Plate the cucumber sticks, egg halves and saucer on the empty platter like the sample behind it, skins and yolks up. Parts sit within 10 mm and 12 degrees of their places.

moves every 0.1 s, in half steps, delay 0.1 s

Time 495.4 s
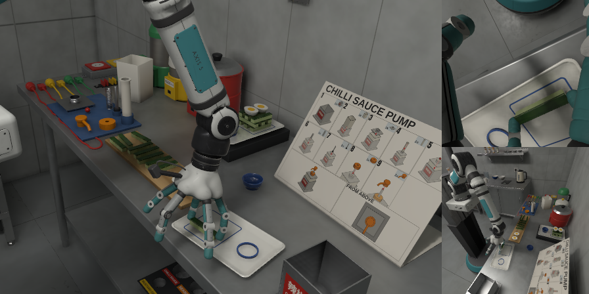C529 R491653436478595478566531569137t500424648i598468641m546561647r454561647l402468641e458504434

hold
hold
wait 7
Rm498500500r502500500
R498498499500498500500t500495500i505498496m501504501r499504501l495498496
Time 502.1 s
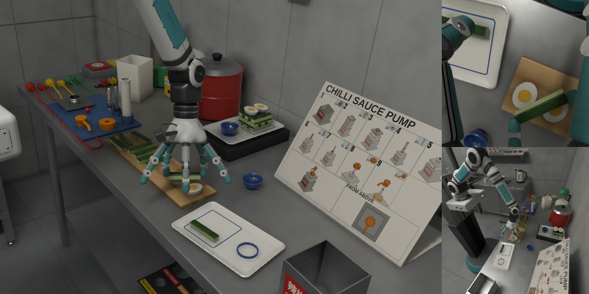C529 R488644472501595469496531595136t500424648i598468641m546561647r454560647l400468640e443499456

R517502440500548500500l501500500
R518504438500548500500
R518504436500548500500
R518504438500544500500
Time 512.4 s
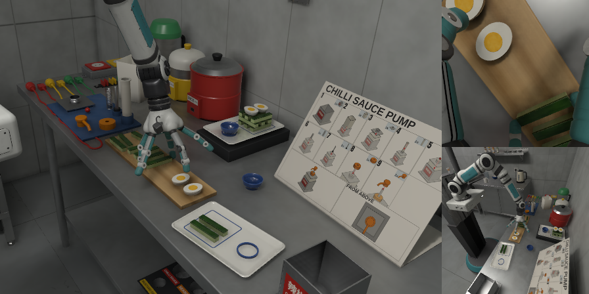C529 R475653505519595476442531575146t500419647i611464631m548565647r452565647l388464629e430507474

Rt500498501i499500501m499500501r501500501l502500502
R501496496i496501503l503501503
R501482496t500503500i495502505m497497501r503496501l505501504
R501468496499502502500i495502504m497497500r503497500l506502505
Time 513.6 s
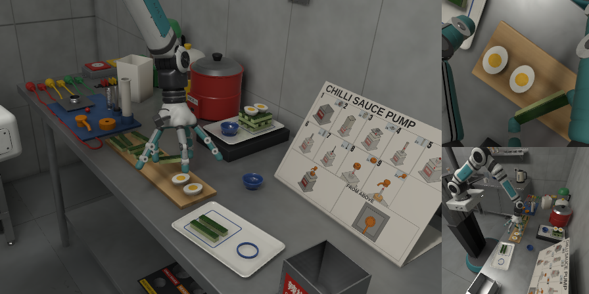C529 R483641488508595470474531592136t500424648i603466638m546561647r454561647l401468640e436499463

R527492436500546500500
R528498438500548500500
R528504438500548500500
R528508438498546499500
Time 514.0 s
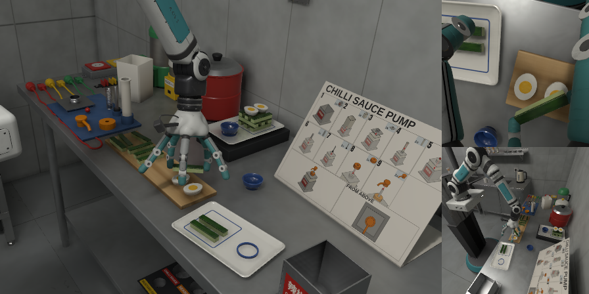C529 R489640474497595470509530595136t500424648i600467640m546561647r454561647l402468641e443499455

R529510436498546499500
R527512436500546500500
R527512436500542500500
R528512438500538500500
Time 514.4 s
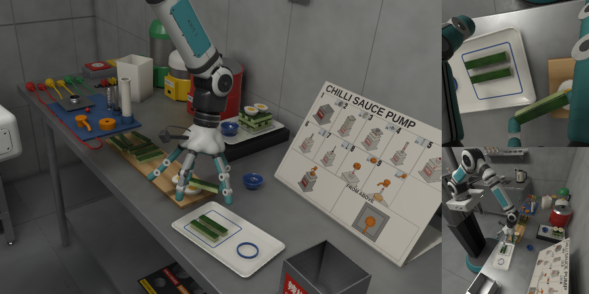C529 R495643460486595472542531585136t500424648i600468640m546561647r454561647l402468640e450502447

R524514445500534500500
R521516452500528500500
R512520468500516500500
R505522483
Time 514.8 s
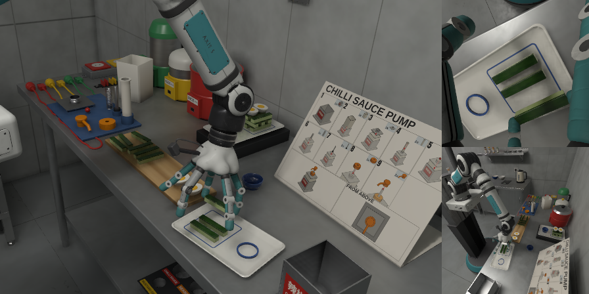C529 R500646448479595477563531571136t500424648i600468640m546561647r454561647l402468640e457505439

R501514492
R499504497
hold
hold
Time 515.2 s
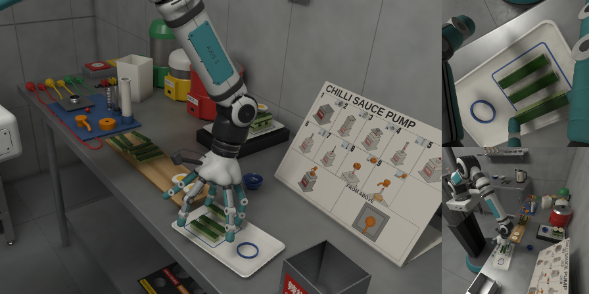C529 R501650446479595477564531570136t500424648i600468640m546561647r454561647l402468640e458508438

hold
hold
R497498501
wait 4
R498498499
hold
hold
hold
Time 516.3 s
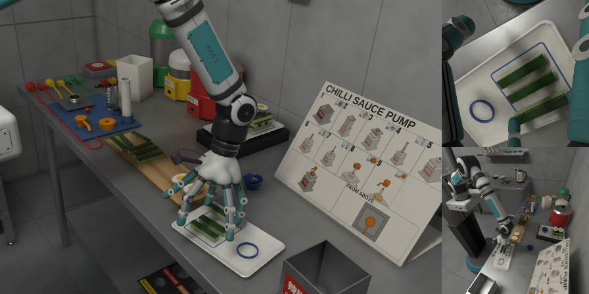C529 R501650446479595477564531570136t500424648i600468640m546561647r454561647l402468640e458508439

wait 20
R498508499
R498520499
R498522499
R498516499
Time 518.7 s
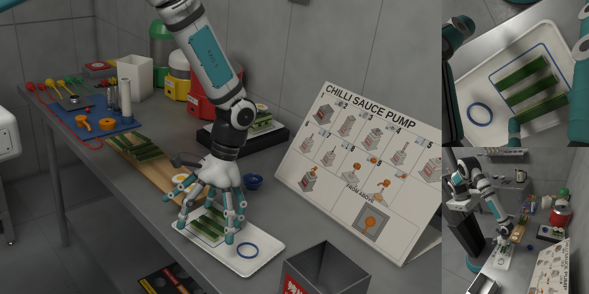C529 R501653446479595477564531570136t500424648i600468640m546561647r454561647l402468640e459510439

R498508499
hold
hold
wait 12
Rt500499500i503499498r502500501
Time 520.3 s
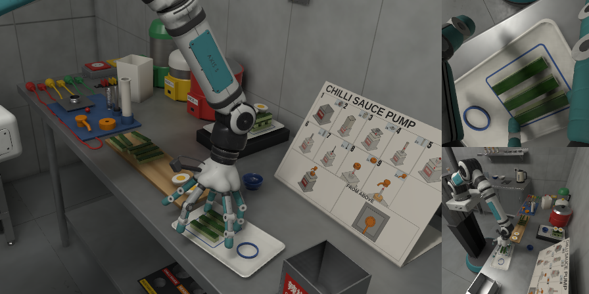C529 R501654446479595477564531570136t500424648i600468640m546561647r454561647l402468640e460511439

Rt500495500i506498495m501504501r499504501l495498497
R499496497t500489499i507498495m505509500r495509500l488496492
R499490497t500489499i511496490m506510499r494510499l486496489
R498478499t500492499m505507499l491497492
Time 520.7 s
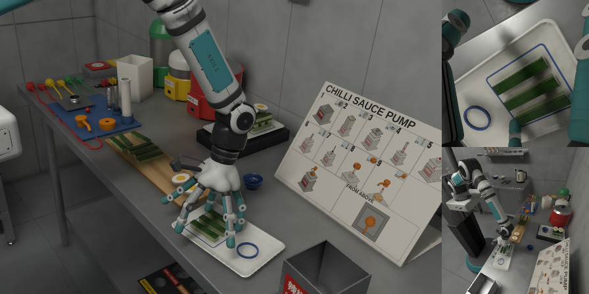C529 R501654446479595477564531570152t500416647i604466637m550567648r450568648l393465635e460511439

R497466503
R490458515500492500500r500501500
R481456531498480499500
R473464552498470499500
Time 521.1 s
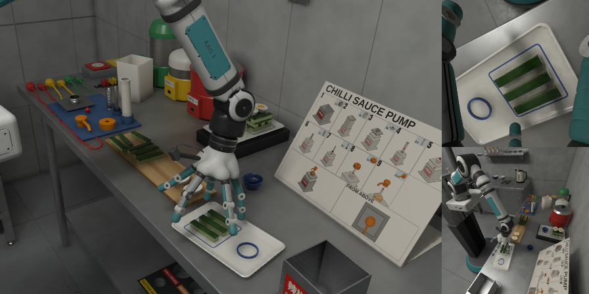C529 R500647449480595476561531573158t500410647i608465633m553573647r447572647l391464632e457506440

R464474565500460500500
R461480573500454500500
R459482572500452500500
R462484571502450501500
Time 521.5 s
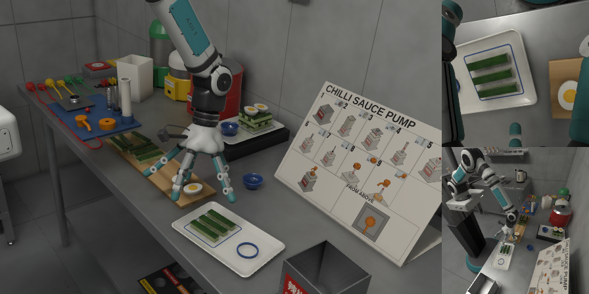C529 R492641463489595471535531588158t500410647i608465633m553573647r447573647l391464632e449500448

R463486567502450501500
R463490567500452500500
R463496567500452500500
R463500567500450500500
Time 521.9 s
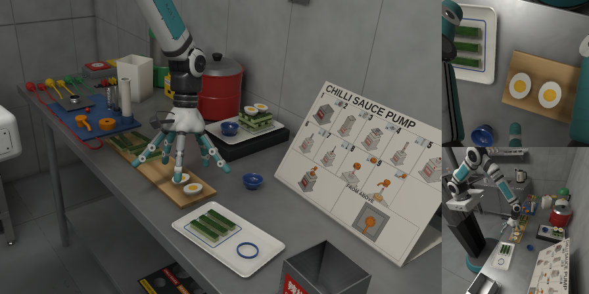C529 R484639479501595469499531595158t500410647i608465633m553573647r447573647l391464632e440497457

R463504567502450501500
R462508569502452501500
R462508569500452500500
R462510569500456500500
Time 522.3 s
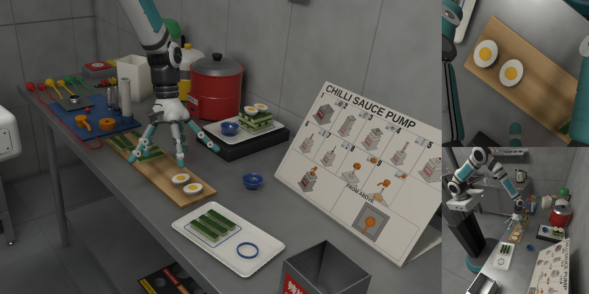C529 R476640495512595471464531588158t500410647i608465633m553573647r447573647l391464632e432498466

R464512565502462501500
R471518553502472501500
R478524539502482501500
R488526519
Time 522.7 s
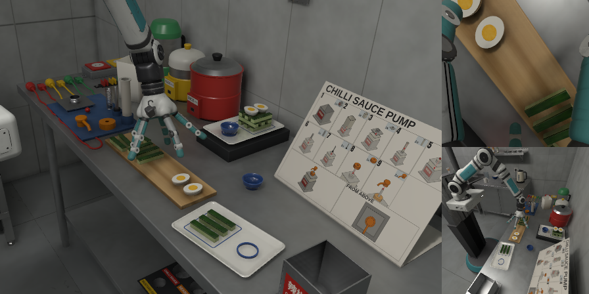C529 R469644509519595475442531575158t500410647i608465633m553573647r447573647l391464632e426501473

R497524503500498500500
R501514498
hold
hold
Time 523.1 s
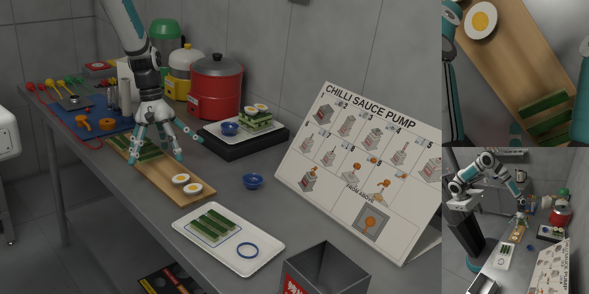C529 R469649511519595475440531574158t500410647i608465633m553573647r447573647l391464632e426505476

hold
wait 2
R502498494
hold
hold
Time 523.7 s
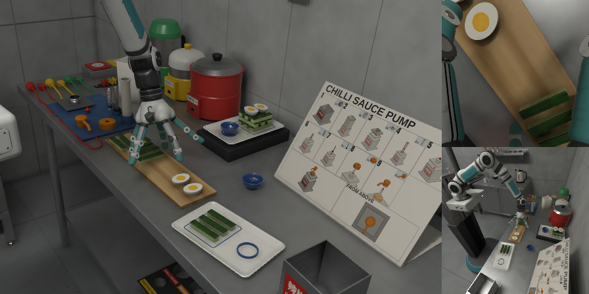C529 R469649510519595476440531574158t500410647i608465633m553573647r447573647l391464632e426505476

hold
R497514497500502500500t500504500m497497500r502497500
R496526499502504501500t500507500m495495500r504495500
R498518499t500510500m494493500r505493500
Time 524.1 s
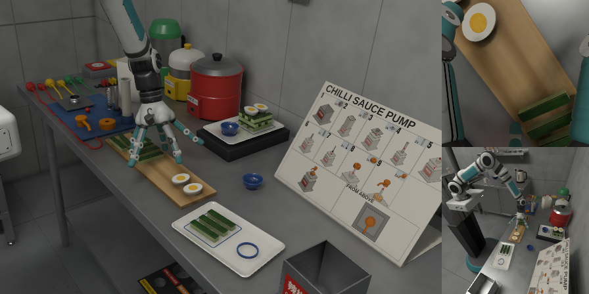C529 R468651510519595475441531575158t500413647i608465633m551570647r449570647l391464632e426506476

R499504497t500510500m494492500r506492500
Rt500505500m501500500r500501500
Rt500499501i503499497m499499501r501500501l498500498
Ri500501500r501500501l501500501
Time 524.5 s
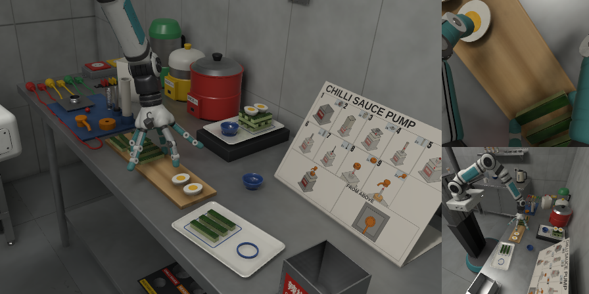C529 R468652510519595476442531575143t500423647i608465633m548565647r452566647l391464632e427508477

R501496498t500501501i499501501m497496501r503496501l502501502
R501482498t500502500i498501501l502501502
R502466494t500502500l502501502
R512456481t500501500i500500499m497498500r502498500l502501502
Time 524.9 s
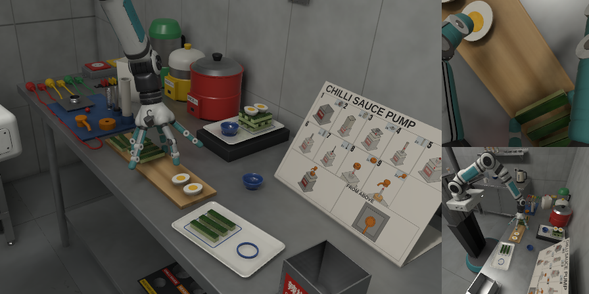C529 R468650510519595476442531575140t500423648i603467637m547562648r453563648l393466635e426507477

R523456462500498500500t500501500
R541466439500496500500t500501500r503498500
R557478419500496500500l501500500
R566482408500496500500
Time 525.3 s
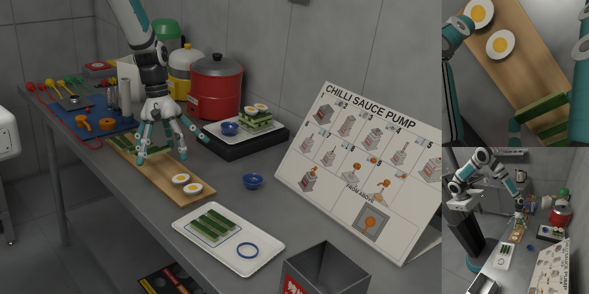C529 R475642500519595476440530574137t500424648i600468640m546561647r454561648l396466637e428499470

R568484404500494500500i504498497
R568486402498492499500
R569488400498492499500
R569492400501494498500
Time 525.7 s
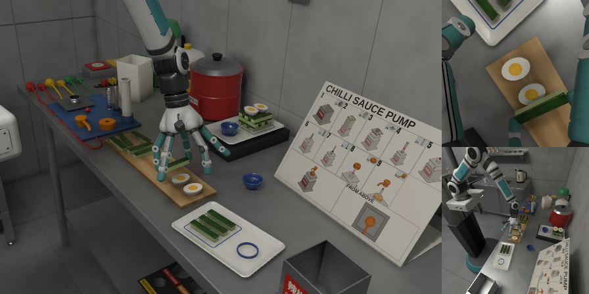C529 R491639479520595477436531571136t500424648i603466638m546561647r454561648l400468640e436494458

R569500400501494498500i501500499
R568506402498494499500
R568508404498494499500
R564510407500494500500
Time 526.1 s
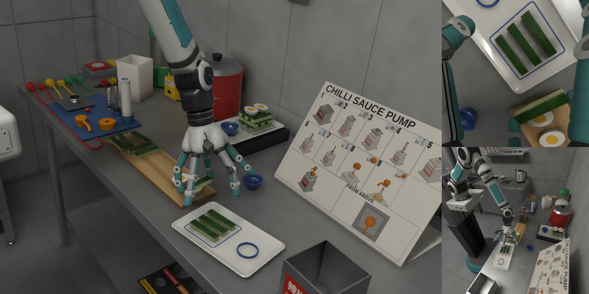C529 R506640458521595478433531568136t500424648i602467639m546561647r454561648l400468640e444494446

R559510416501494498500
R549510429
R540510442498498499500
R525516463
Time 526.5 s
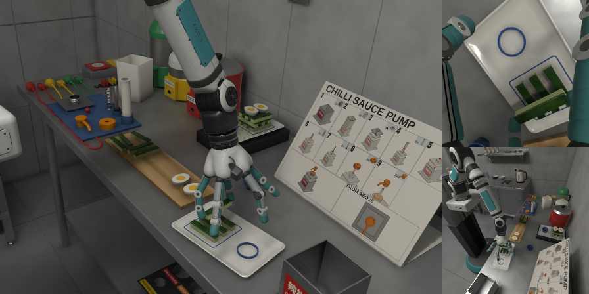C529 R519643440522595479430530565136t500424648i601467639m546561647r454561648l400468640e452497436

R512520481
R505512493
hold
hold
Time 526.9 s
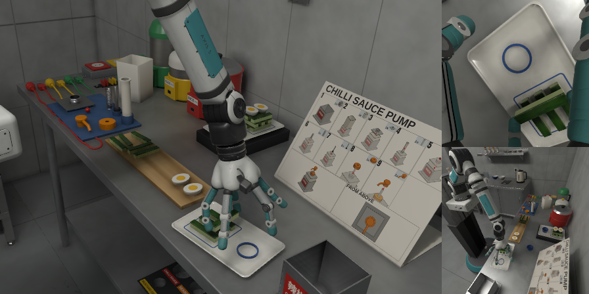C529 R522646437522595479430531565136t500424648i601467639m546561647r454561648l400468640e456500433

hold
hold
R497498501
R496498500
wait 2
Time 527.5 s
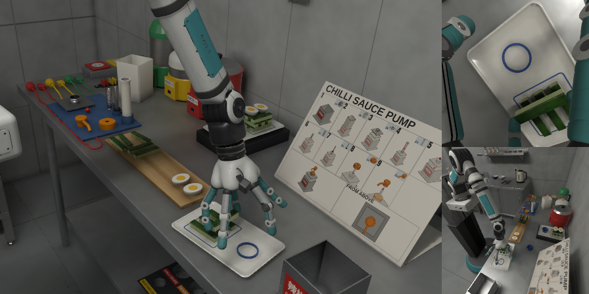C529 R522646437523595479430531565136t500424648i601467639m546561647r454561648l400468640e455500433

hold
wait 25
R497510501500502500500
R496520500500504500500
R496520500
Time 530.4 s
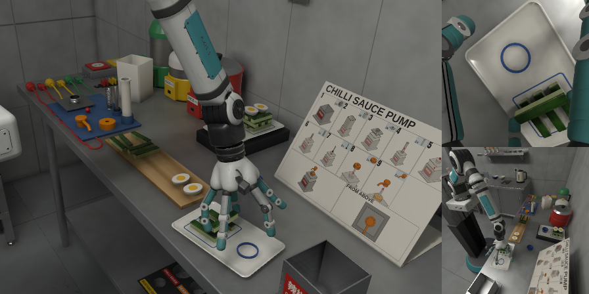C529 R521648437522595478431531565136t500424648i601467639m546561647r454561648l400468640e456501434

R498516499
R498510499
hold
hold
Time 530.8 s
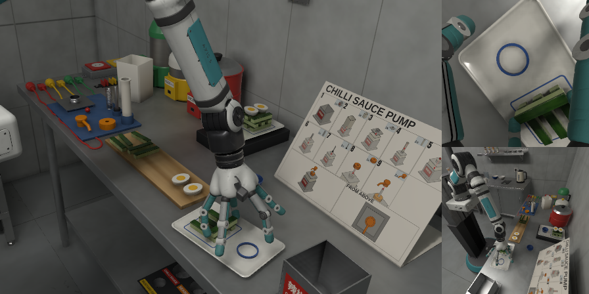C529 R521651437522595478432531566136t500424648i601467639m546561647r454561648l400468640e457504434

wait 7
Ri503499498l498499498
Rt500497500m499502500r500502500l494498495
R498496499t500491499i504499497m503507500r496507500l494498495
R498490499t500489499i508497493m506510499r494511499l487496489
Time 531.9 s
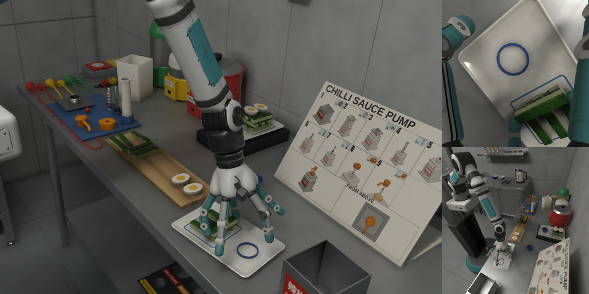C529 R521651437522595478432531566138t500423648i602467638m546561647r454562647l401468641e457504434

R498478499t500490499i506498495m506509499r495509499l489496491
R497466501i505498496
R485462516i504499497l495498496
R471464536i504499496l496499497
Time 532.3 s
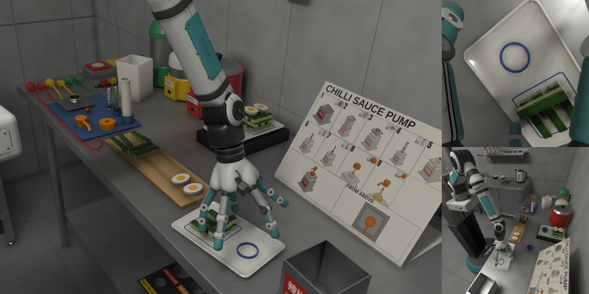C529 R521647437522595478432531566158t500411647i608465634m553573646r447573646l393465634e456501434

R456472562500502500500i504499497l496499496
R443482579
R437486589500502500500l496499496
R433488594502502501500l496499496
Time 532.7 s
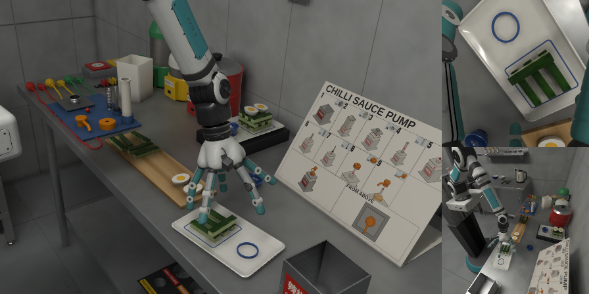C529 R512641450522595478432531567158t500410647i611464631m553573646r447573646l391464632e449495440

R432490596502504501500
R433490594
R433494594500502500500
R433498594
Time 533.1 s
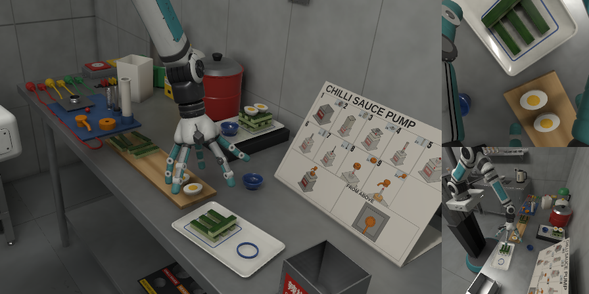C529 R498638471522595478434531568158t500410647i613463629m553573646r447573646l390464632e440493452

R433504594502502501500
R433508594502504501500
R435508595
R436510593
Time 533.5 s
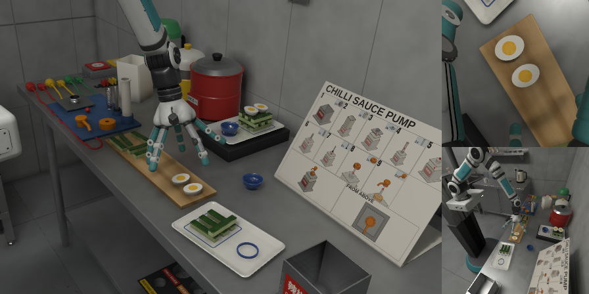C529 R483639493522595477436531570158t500410647i613463629m553573646r447573646l390464632e431495464

R439510586501502503500
R445512575
R458518557
R472524538
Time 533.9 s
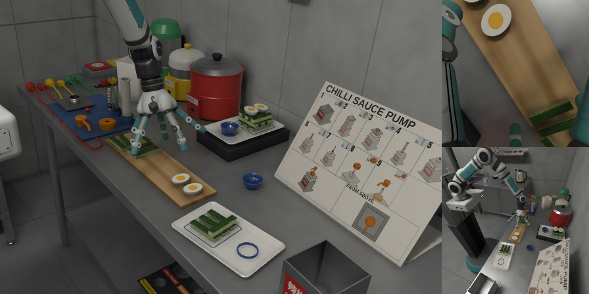C529 R469642513521595477436531570158t500410647i613463629m553573646r447573646l390464632e424501474

R486526518
R496524505
R501514498
hold
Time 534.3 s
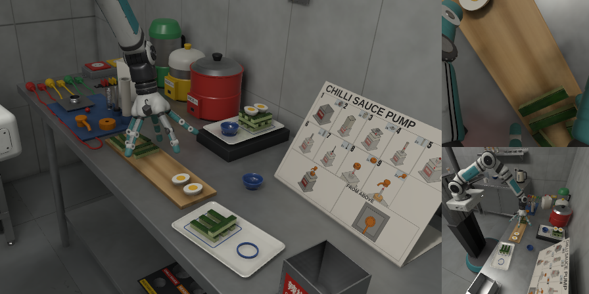C529 R465648519521595477436531570158t500410647i613463629m553573646r447573646l390464632e423507479

hold
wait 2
R501498496
R502498494
hold
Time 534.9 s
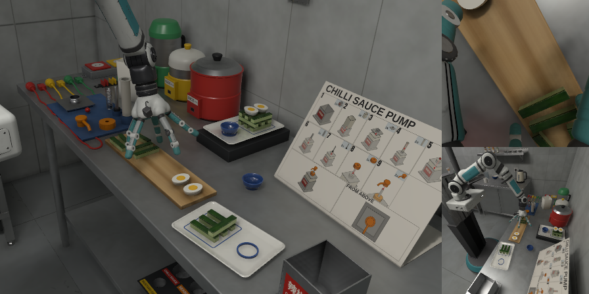C529 R465648519521595478436531570158t500410647i613463629m553573646r447573646l390464632e423507479

hold
hold
R498512499t500503500m497497500r502497500l497499497
R498526499t500507500m495494500r504494500
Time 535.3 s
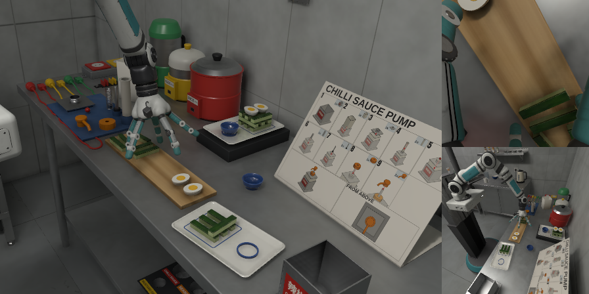C529 R465649518521595478436530571158t500410647i613463629m553573646r447573646l390464632e423507479

R501520498t500509500m494492500r506492500
R501504498t500510500m494492500r506492500
Rt500509500m497496500r503496500
Rt500500501m499500500r500500501
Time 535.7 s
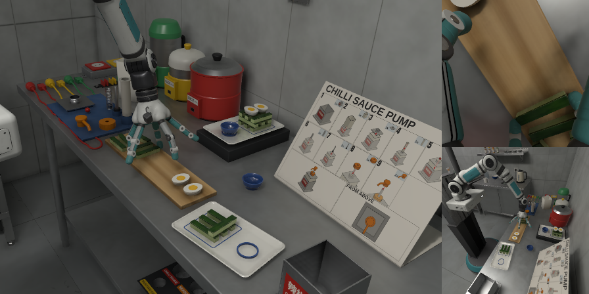C529 R465652519521595477436531570140t500422647i613463629m547563647r453563647l390464632e424510480

Rt500496501i496501504m498499501r502499501l499500499
R501496498i494502505m498498501l502501502
R501482498t500502500i494502505m496496501r504495500l503501503
R502464494i494502505m496496501l503501502
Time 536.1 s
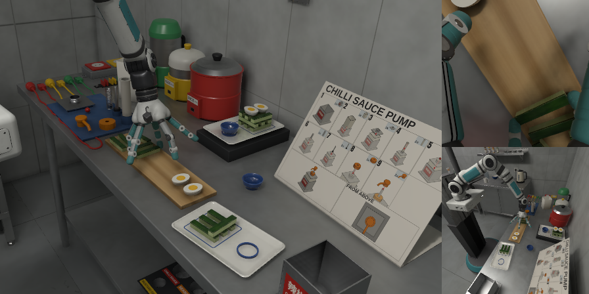C529 R465652519521595477436531570141t500420648i608465633m546562647r453563647l392465634e423510480

R510456480i494502505m496497500r504497500l503501502
R522458461i494502505l503501502
R540466436500498500500i496501502l505501503
R554476416i499500500l505501504
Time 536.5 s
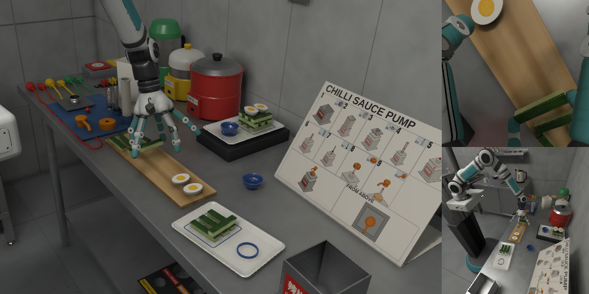C529 R469643513521595478436530570135t500423648i602467639m546560647r454560647l396466637e424503476

R563482404498498499500i499500500l505501503
R565484399498496499500i497501502l503501502
R566484397500496500500l500501500
R566486397501496498500l501501500
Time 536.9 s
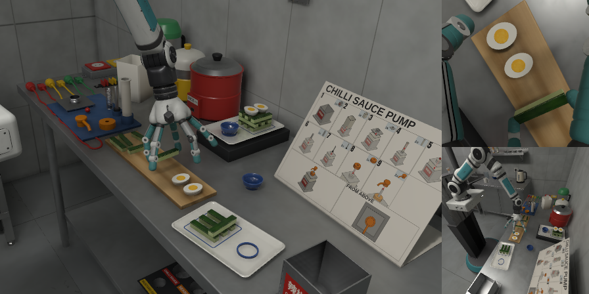C529 R483640492521595478434531568135t500423648i599468640m546560647r454560647l401468640e431496465

R566494397501496498500
R566502397500496500500
R566506397498496499500
R565508401
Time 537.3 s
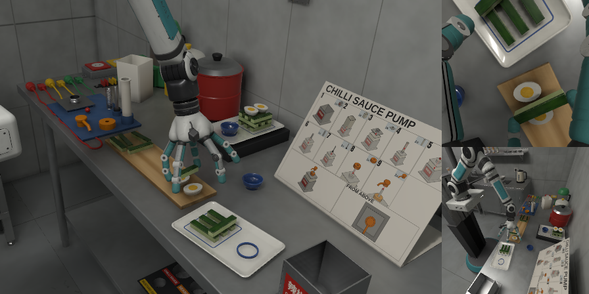C529 R498639469522595479432530567135t500423648i597468641m546560647r454560647l403469640e439493452

R561508406500498500500
R556510412500496500500
R549510425
R539510440
